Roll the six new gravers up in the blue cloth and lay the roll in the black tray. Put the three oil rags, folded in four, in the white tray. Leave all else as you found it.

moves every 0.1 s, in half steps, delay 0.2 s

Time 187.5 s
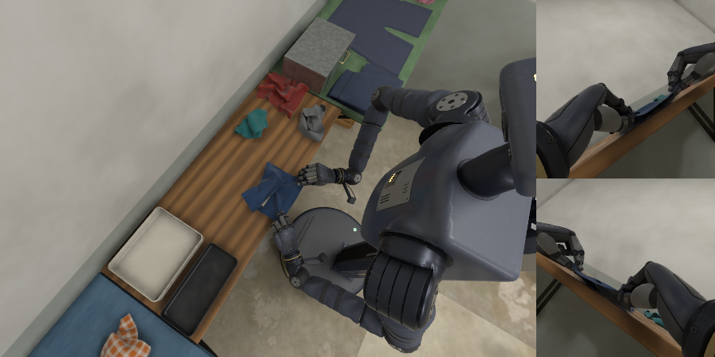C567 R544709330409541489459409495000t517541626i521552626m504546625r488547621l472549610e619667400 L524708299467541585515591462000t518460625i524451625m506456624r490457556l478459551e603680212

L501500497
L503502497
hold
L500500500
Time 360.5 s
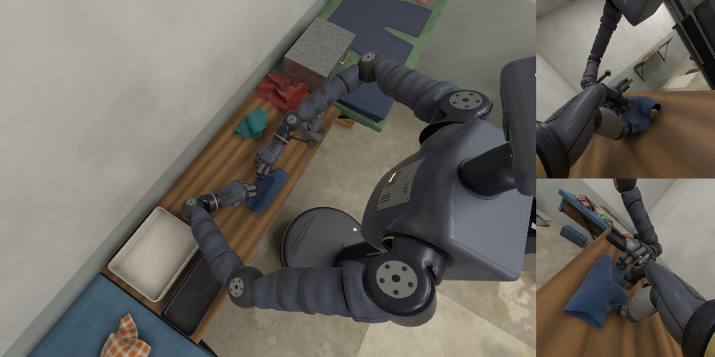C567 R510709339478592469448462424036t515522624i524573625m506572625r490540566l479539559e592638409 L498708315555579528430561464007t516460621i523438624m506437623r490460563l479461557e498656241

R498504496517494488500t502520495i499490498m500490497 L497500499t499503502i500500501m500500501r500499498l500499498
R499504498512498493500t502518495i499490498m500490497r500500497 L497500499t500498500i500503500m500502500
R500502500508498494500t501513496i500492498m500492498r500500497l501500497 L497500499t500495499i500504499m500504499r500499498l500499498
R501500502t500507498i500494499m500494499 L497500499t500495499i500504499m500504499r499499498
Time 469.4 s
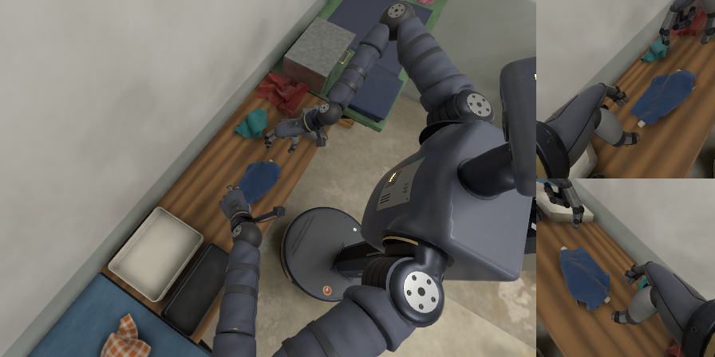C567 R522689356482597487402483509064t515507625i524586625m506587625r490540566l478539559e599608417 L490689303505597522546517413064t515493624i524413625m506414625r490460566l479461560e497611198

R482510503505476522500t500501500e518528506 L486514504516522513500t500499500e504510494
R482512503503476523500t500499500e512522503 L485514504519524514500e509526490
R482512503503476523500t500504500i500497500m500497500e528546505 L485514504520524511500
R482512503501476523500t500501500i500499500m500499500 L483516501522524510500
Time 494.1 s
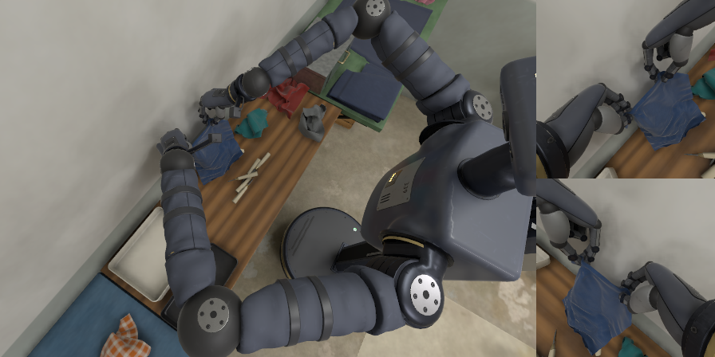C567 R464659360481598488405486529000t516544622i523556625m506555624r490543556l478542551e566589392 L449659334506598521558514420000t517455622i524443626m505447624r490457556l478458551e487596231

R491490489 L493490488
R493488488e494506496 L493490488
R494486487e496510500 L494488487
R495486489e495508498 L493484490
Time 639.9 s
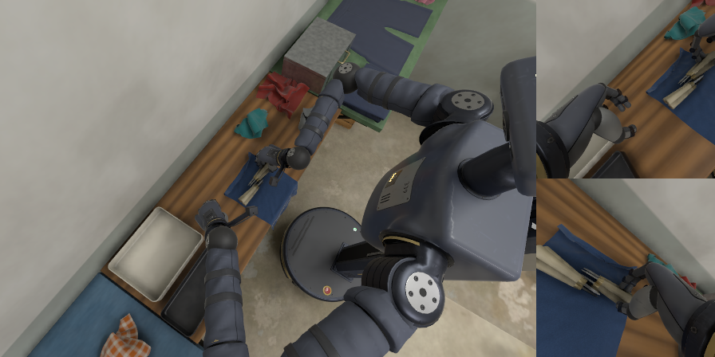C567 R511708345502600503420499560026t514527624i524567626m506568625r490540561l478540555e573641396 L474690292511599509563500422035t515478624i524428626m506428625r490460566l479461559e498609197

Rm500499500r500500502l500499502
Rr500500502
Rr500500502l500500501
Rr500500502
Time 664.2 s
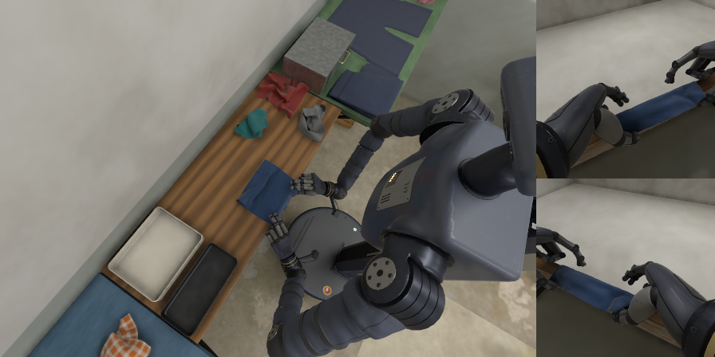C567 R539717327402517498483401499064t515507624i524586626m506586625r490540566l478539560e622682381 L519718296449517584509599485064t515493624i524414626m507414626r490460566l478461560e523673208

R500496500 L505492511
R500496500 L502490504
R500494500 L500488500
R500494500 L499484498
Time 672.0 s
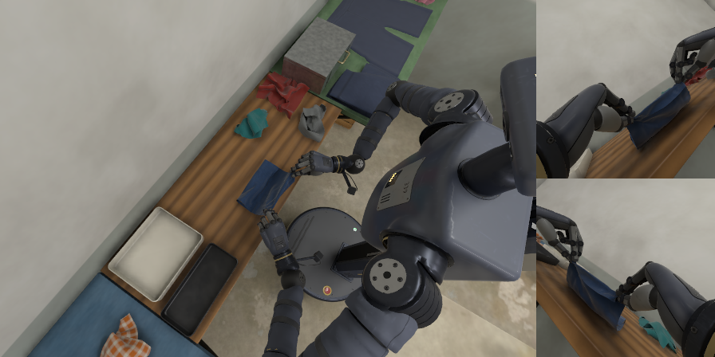C567 R535691334419558494442419495000t515540625i526548625m507550627r490543556l478542551e631662404 L512691297468558575524581447000t515460625i525452625m506451626r490457556l478458551e513637185

R470476522498504479500e471474519 L467476520482496488500
R468480522499504477500 L467480520482496488500
R464484522498506475500 L465484524479494487500
R460486524495506474500 L459486526478494485500
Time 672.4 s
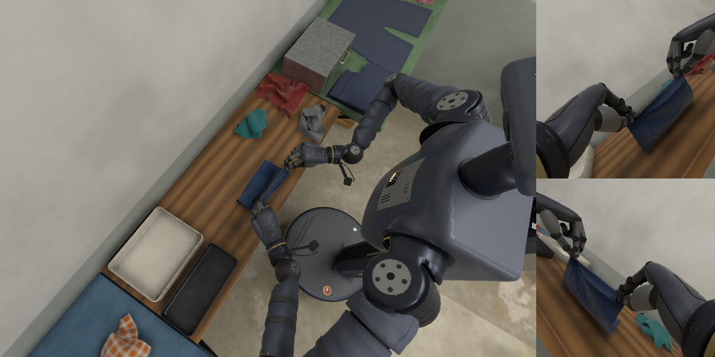C567 R528686339430571495429429498000t515540625i526548625m507550627r490543556l478542551e625657408 L505686301471571564532570436000t515460625i525452625m506451626r490457556l478458551e511632185

R462490523496506476500 L461488525480494485500
R467492520498506479500 L467492520484494487500e474484526
R480494515496504486500 L481496512490496491500
R493498505 L493498503
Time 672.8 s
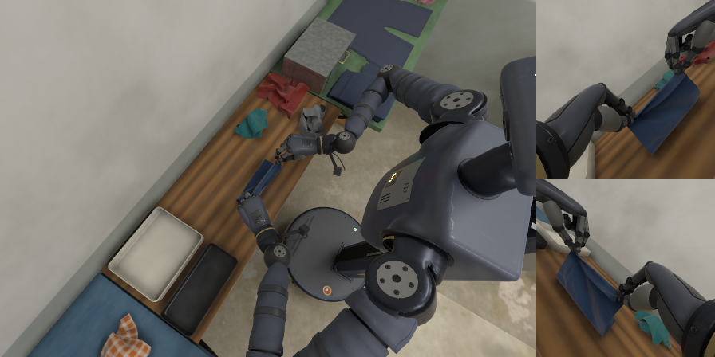C567 R520684344443582496418443503000t515540625i526548625m507550627r490543556l478542551e616651410 L497684306477582552541557429000t515460625i526452625m506451626r490457556l478458551e506629189

hold
hold
hold
hold
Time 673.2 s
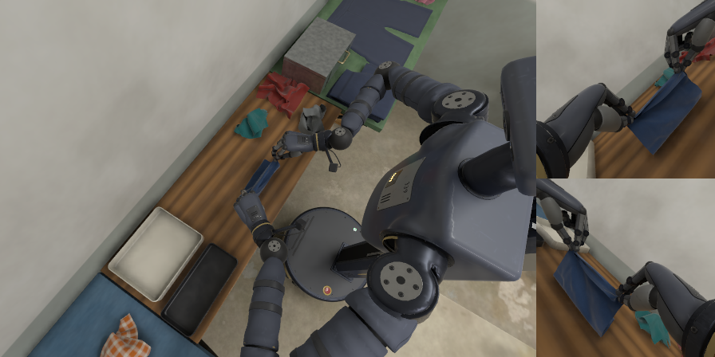C567 R520684344445583496416445504000t515540625i526548625m507550627r490543556l478542551e615650411 L496684306478583551543555428000t515460625i526452625m506451626r490457556l478458551e505628190

hold
hold
hold
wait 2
L498500501
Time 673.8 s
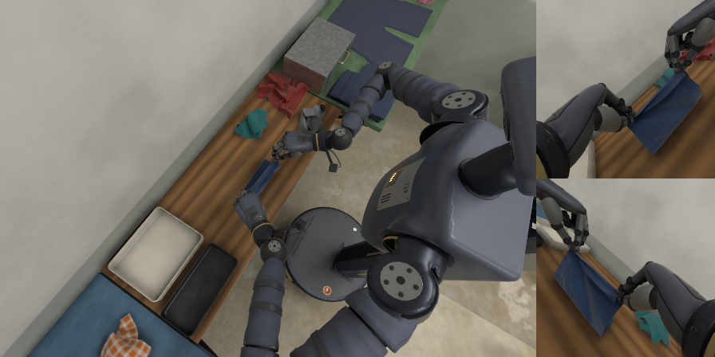C567 R520684344445583496416445504000t515540625i526548625m507550627r490543556l478542551e615651411 L496684307478583551543555428000t515459625i526452625m506451626r490457556l478458551e505628190

hold
hold
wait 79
R499498503 L498500501498500501500
R489498509499502492500 L488498507494496496500
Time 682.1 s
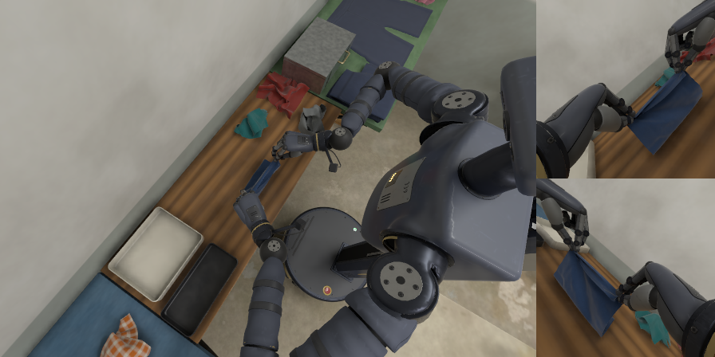C567 R520684344445583496416445504000t515540625i526548625m507550627r490543556l478542551e615651411 L496684307478583551543555428000t515459625i526452625m506451626r490457556l478458551e505628190

R475498517498504486500 L476498515489494489500
R463496525496506480500e458468509 L466498521483492486500
R459496531493508475500e452458510 L461496525480490485500
R461498530495510474500 L461496525480490485500
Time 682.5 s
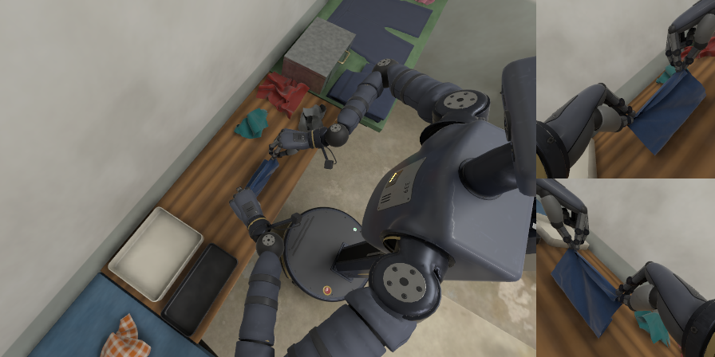C567 R515684348453588495412454508000t515540625i526548625m507550627r490543556l478542551e609646412 L491684309482589543549546426000t515459625i526452625m506451626r490457556l478458551e501626195

R463500527494510476500 L465500524482492484500
R467506525495508478500 L466508521482492484500
R467514525495508478500 L467516519483490486500
R469522524495510478500 L467522519483490486500
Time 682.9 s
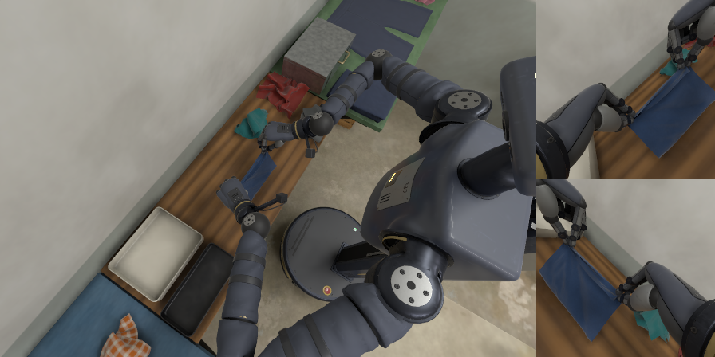C567 R507684353470595494406471515000t516541625i526549625m507550627r490543556l478542551e600640412 L483684314492595529559529424000t515459625i526452625m506451626r490457556l478458551e494621205

R473528523496510480500t502524490 L468528518483492486500e478484551
R475530522494508481500 L472530516486492487500e481484547
R476530521495506483500 L473530514486490488500
R480534519496506485500 L476532510487490490500
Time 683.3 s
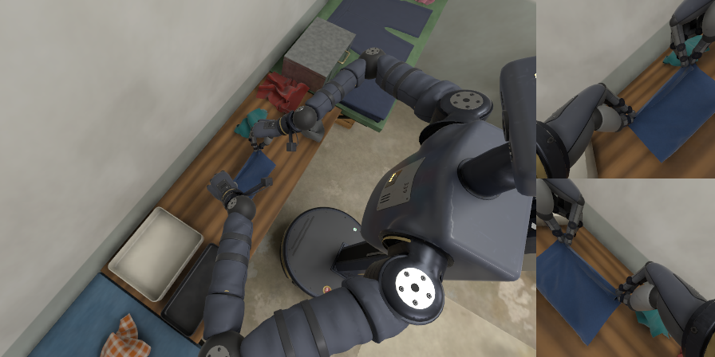C567 R501690357484598491403487523000t516541625i526549625m507550627r490543556l478542551e593638410 L477690318501598518566513426000t515459625i526452625m506451626r490457556l478458551e489618216

R482538519496506485500 L480538509487492490500
R485540515496506486500e480502489 L482542508490492491500
R487542514497506488500e482506488 L483544505491494493500
R489542511498504490500e485508489 L487542501491496493500
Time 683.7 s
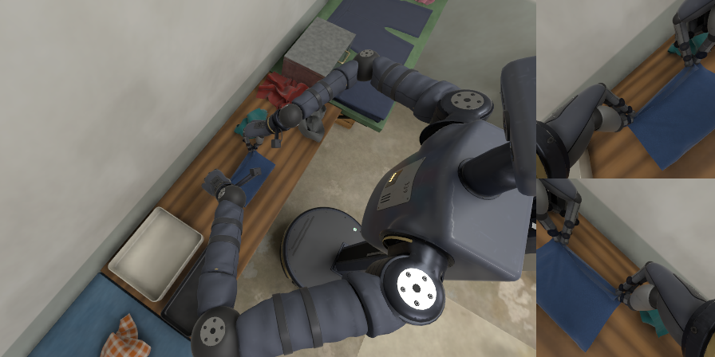C567 R497698360495599487404499527000t516541625i526549625m507550627r490543556l478542551e588639407 L473698321508599510571501430000t515459625i526452625m506451626r490457556l478458551e487618224

R495538509499504492500 L491538499493496494500
R499522507500502496500 L495524498
R502510506
hold
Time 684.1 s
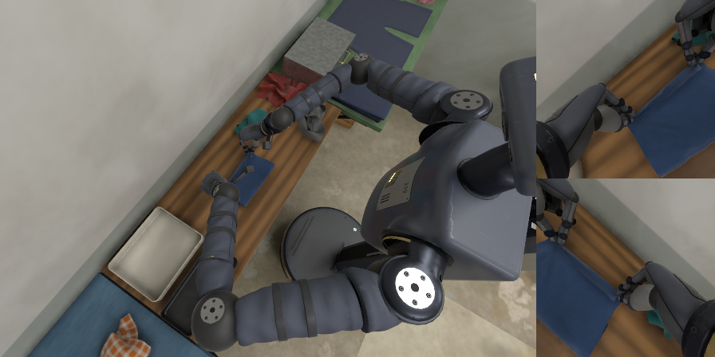C567 R495705361500599485404505529000t516541625i526549625m507550627r490543556l478542551e585640405 L471705322513599506572495431000t515459625i526452625m506451626r490457556l478458551e486621229

hold
hold
hold
hold
hold
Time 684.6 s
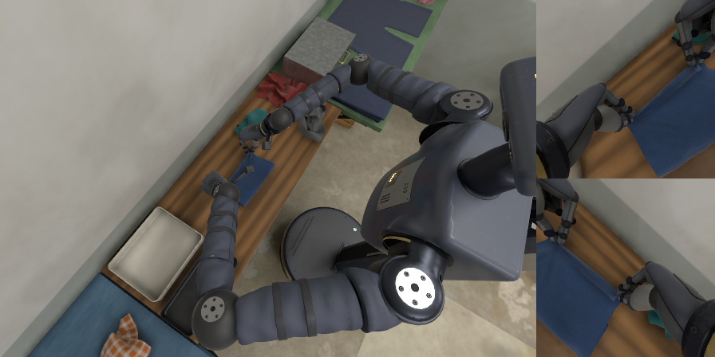C567 R495705361500599485404505529000t516541625i526549625m507550627r490543556l478542551e585640405 L471705322512599506573495431000t515459625i526452625m506451626r490457556l478458551e486621229

hold
R502502506
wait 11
R504504505 L498504496
R505508502501500497500 L500508496497500499500
R504514500500500496500 L502514495
R504520498500500496500 L504520494497500497500
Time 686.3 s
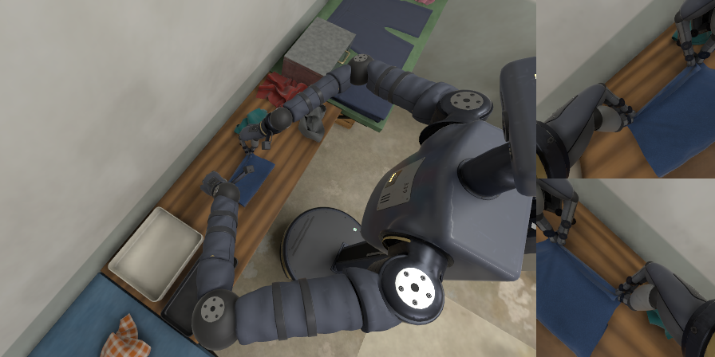C567 R495705361501599485404505529000t516541625i526549625m507550627r490543556l478542551e585641405 L471705322513599506573495431000t515459625i526452625m506451626r490457556l478458551e486621230

R505522496499500494500 L506522493496498495500
R505518496 L506518493497498497500
R506514498498500496500 L505514496497500497500
L504510498
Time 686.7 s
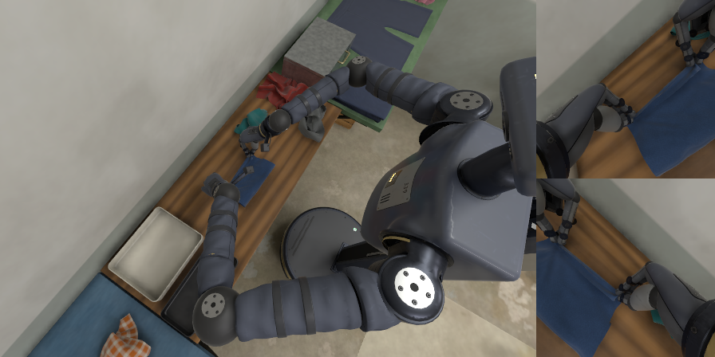C567 R495709360504599484405509529000t516541625i526549625m507550627r490543556l478542551e584642403 L472709321515599503573491432000t515459625i526452625m506451626r490457556l478458551e486623231

R503504501
hold
hold
R500500500
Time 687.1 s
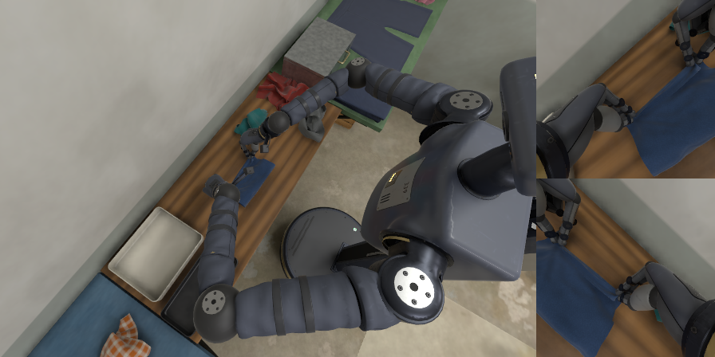C567 R496710360505598484405510529000t516541625i526549625m507550627r490543556l478542551e584642403 L473710321516599502572490432000t515459625i526452625m506451626r490457556l478458551e486623231

Rt501523490i494489495m498487492 Lt502476490
Rt500515494i496494498m499493495r500499502l500500501 Lt501484493i496505497m500506495r500501502l500500501
Rt500500498i498505500m500505498r500499504l500499503 Lt500500498i498495500m500494498r500501503l500501503
Rt500489500i499512500m500513499r500497507l501498507 Lt500511500i499487501m500487499r500502508l501503506
Rt499487500i499512499m500514499r500498508 Lt499513500i500486501m500486500r500501505l501502507
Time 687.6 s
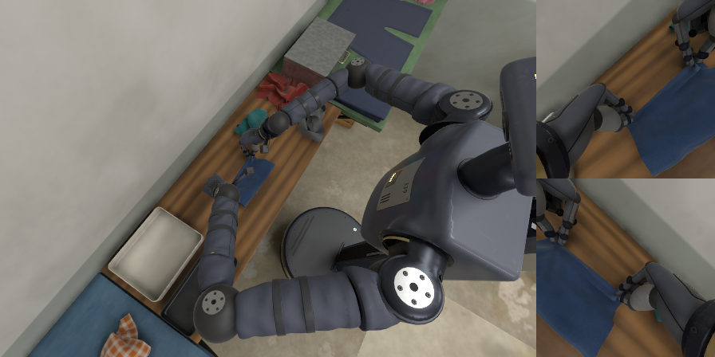C567 R496710360505599484405510529000t516542625i525551626m506551626r490542557l478541552e584643403 L473710321516599502573490432000t515458625i525450625m506450626r490458557l478458552e486623231

Rt499488500i499512498r500499505 Lt500512501i499488500m500489501
Rt500495500i500507499m500504500r500500502l500500502 Lt500505500i499495499m500496500r500500502l500500502
Rt500499500i500502500r500500501 Lt500501500i499499499r500500502l500500501
Rm500499500r500500501 Li500501500m500501500r500500502
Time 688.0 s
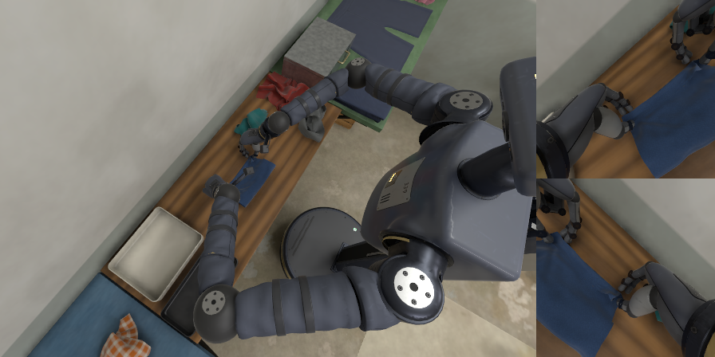C567 R496710360506599484405510529020t515529624i523563625m507565625r490540565l479539558e584643403 L473710321516599502573490432021t515471625i524435626m506435625r490459563l478461559e486623231

Lr500500502
hold
Lr500501501
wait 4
L502498499
hold
hold
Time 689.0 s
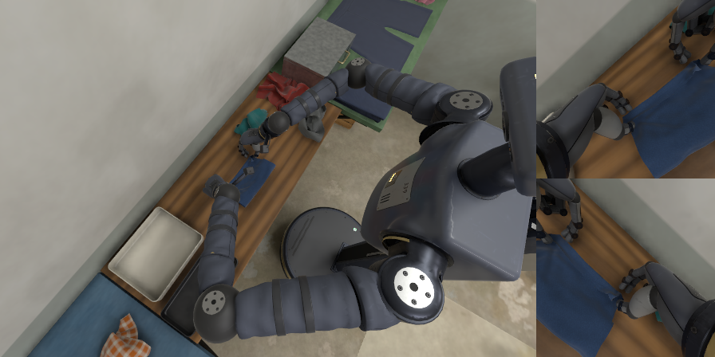C567 R496710360505599484405510529020t515529624i524564625m507564625r490540566l479539559e584643403 L473710321516599502572490432020t515471624i524436626m506436625r490460566l478461559e486623231

L500500500
hold
R502494506t500497500i500503500m500503500 L498496494501502502500t500503500i500497500m500497500e499490498
R511486515501498502500 L491486484
R516480522502494506500 L486478478504506505500t500502500
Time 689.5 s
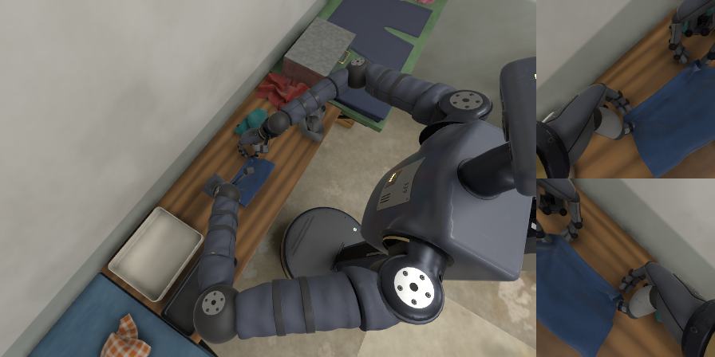C567 R496710360506599484405510529021t515529624i524565625m507565625r490540566l479539559e584642403 L473710320516599502572490431021t515471624i524435626m506435625r490460566l478461559e486622231

R515476520504488509500 L490476476505512507500
R514472518507482512500 L491474478507516510500
R516474517510478513500 L491474480510522513500
R515478515508476514500 L492478482512526512500
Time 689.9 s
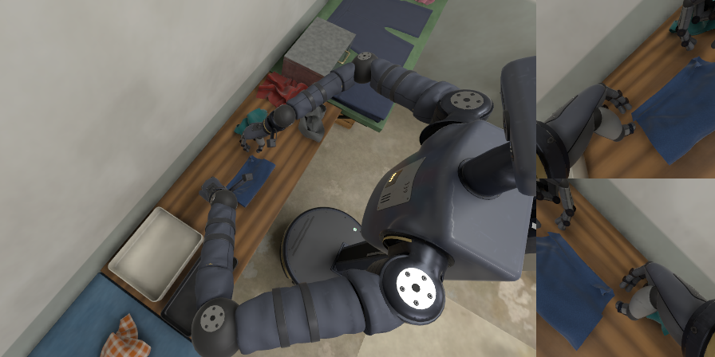C567 R499705365500599488402503520026t515526624i524567625m507567625r490540566l479539559e590639408 L470705316511599505567497426026t515473624i524433626m506433625r490460566l478461559e487619224

R514482513507476517500 L495482483512526512500
R515486511507476517500i500501500m500501500 L495486483512524512500t500501500i500499500
R517492510505478517500 L496490480512522512500
R519494509503478516500t500499500 L499492478514522512500m500499500
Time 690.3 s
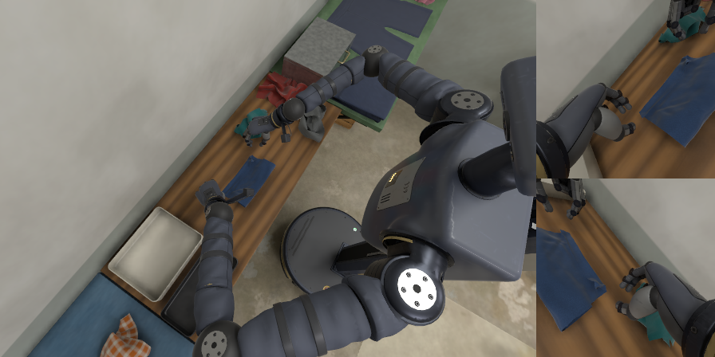C567 R502700368490599493401490502026t515526624i524567625m507567625r490540566l479539559e598637412 L468701312502599512551510414026t515473624i524433626m506433625r490460566l478461559e489617215

R523494508503478516500 L502494480514522512500
R523494508503480518500i500501500 L504494479514522512500
R525496507503480518500 L506494478515522511500
R524496505501480517500t500499500m500501500 L508496477517522508500t500501500i500499500m500499500
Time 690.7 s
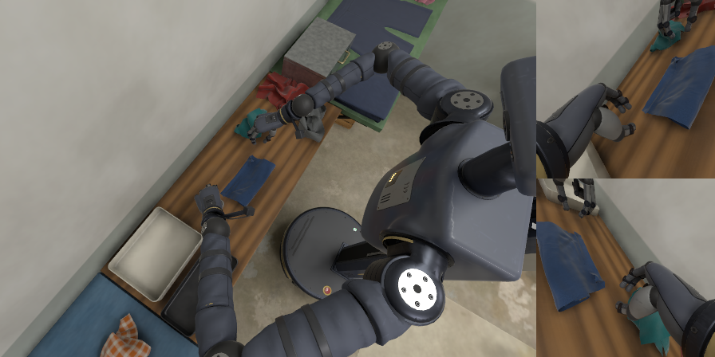C567 R507699370476597493405475483028t515526624i524568625m507568625r490540566l479539559e607636415 L468699307495597524531524408027t515474624i524432626m506432625r490460566l478461559e492616208

R523496503498480516500 L508498477516522506500
R522498501498480516500 L509498481516522506500
R522498499496480517500 L509498485515522504500
R520500496496478515500 L509500485514522503500
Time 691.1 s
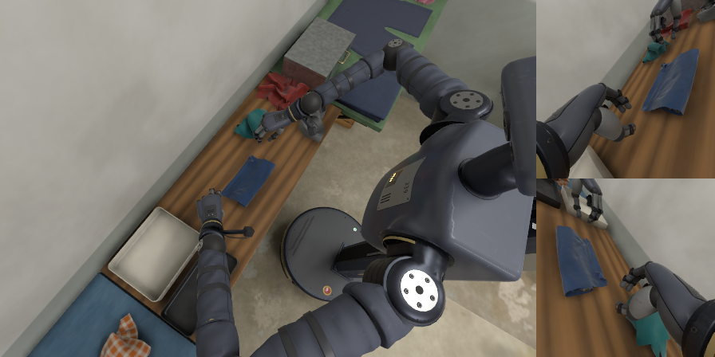C567 R511698371466594489411465471029t515525624i524569625m507569625r490540566l479539559e615634417 L470698303494593535516536408029t515475624i524431626m506431625r490460566l478461559e494614204

R515502496494476516500 L512502488516524502500e503512497
R514506492491474515500 L515506489517526499500e504522494
R515508489491472515500 L516510487517528499500e501522502
R515508489491472515500e480486500 L517510488519530498500e496526511
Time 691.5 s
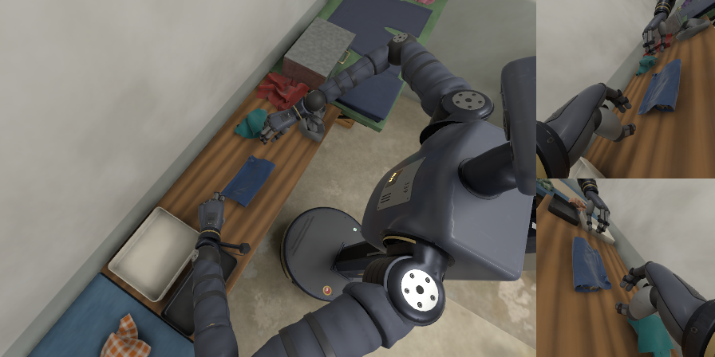C567 R515698369458587476425451456029t515525624i524569625m507569625r490540566l479539559e615628419 L474698301502587549496549413029t515475624i524431626m506431625r490460566l478461559e494615204

R518512490490470513500 L518512492518530497500e496530515
R518514490489470511500 L518512492515528496500e498534512
R513510490489474511500 L517510493514526496500e496534517
R511510489491480508500 L514510492511522495500e499528513
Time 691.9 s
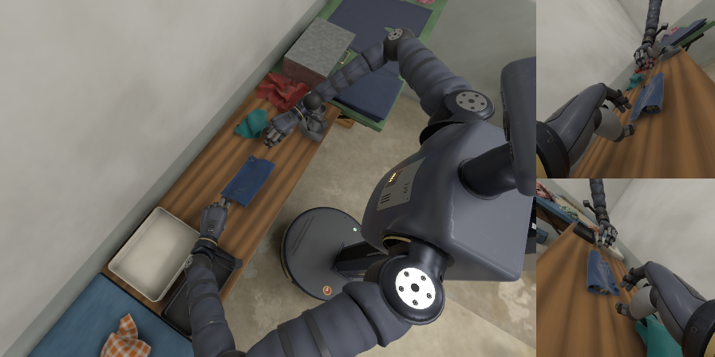C567 R518700366456581462440442446029t515525624i524569625m507569625r490540566l479539559e610626419 L478700299514581557480559421029t515475624i524431626m506431625r490460566l478461559e494622206

R509510492493484505500 L511508495509514496500e497520514
R507506495497490503500 L508506499506508498500
R501502497498496501500 L503502501502504499500
R500500500
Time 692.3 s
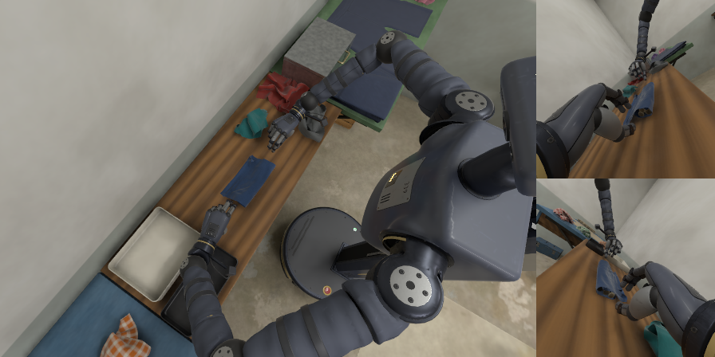C567 R520702364457577452449436442029t515525624i524569625m507569625r490540566l479539559e607628417 L481702298523577560473564428029t515475624i524431626m506431625r490460566l478461559e493626209

hold
hold
R498502496499498503500 L503500503502502499500
R496506491499496503500 L505502507504502498500
R496510486497494503500 L507504510506504498500
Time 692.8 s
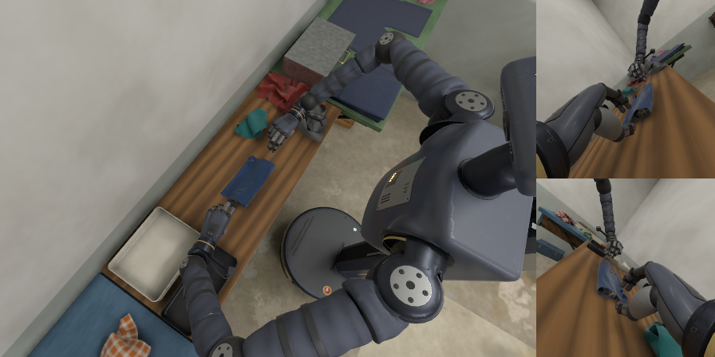C567 R520702364458576451451435442029t515525624i524569625m507569625r490540566l479539559e606629417 L481702298524576560472565429029t515475624i524431626m506431625r490460566l478461559e493627210

R496510485495494504500 L509504511507504497500
R493510483496494502500 L512506512509504496500
R492510482496492502500 L513504514509504496500
R492510482495492504500 L513506514509504496500
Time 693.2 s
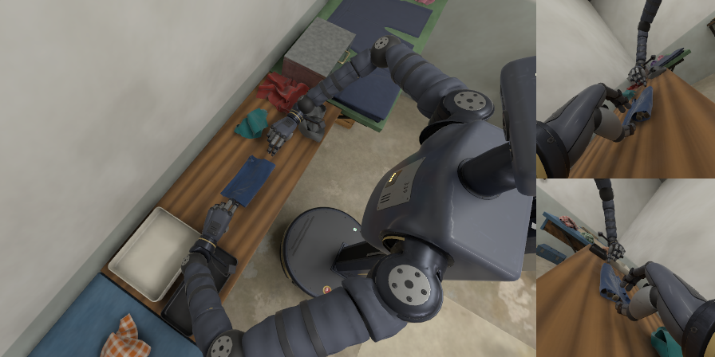C567 R519704360458574447454433441029t515525624i524569625m507569625r490540566l479539559e603632415 L483703301527572564472569434029t515475624i524431626m506431625r490460566l478461559e493630212

R492510482493494505500 L511504515509504496500
R492510482495494504500 L511504515507504497500
R491506484495494504500 L511504515507504497500
R492506486495496504500 L511504515507504497500
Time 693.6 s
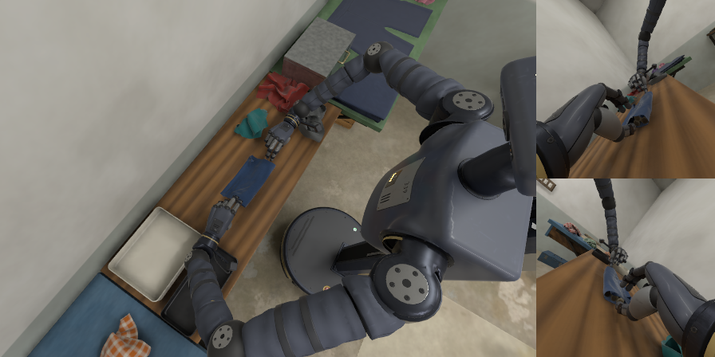C567 R517707356459571442460429442029t515525624i524569625m507569625r490540566l479539559e598636413 L486704305531567567472574439029t515475624i524431626m506431625r490460566l478461559e492634216

R491506484494496502500 L512504517506502498500
R490504482494498502500 L512502517504500498500
R490502482 L512502517
R491500484 L512500517
